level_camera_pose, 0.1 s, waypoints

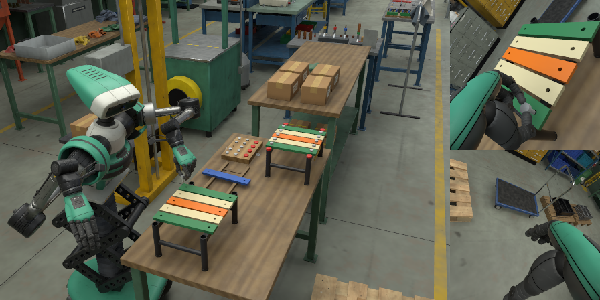R -432 873 1063, 0 100 1, 52 0 -85, 96, tips 15 -12 123, 21 106 124, 4 106 125, -13 107 122, -28 104 102. L -189 975 1538, 0 100 -1, -60 1 80, 5, tips 18 -32 106, 19 -60 108, 6 -45 63, -10 -42 56, -22 -42 51. Base. Camera 1179, -1 48 88, 100 2 0
R392718516500600501552500415096t500500500i500500500m500500500r500500500l500500500 L453744635500600499440501580005t500500500i500500500m500500500r500500500l500500500 B500500500

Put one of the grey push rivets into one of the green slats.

L454745635500600499440501580000t501495498i501506497r500501501
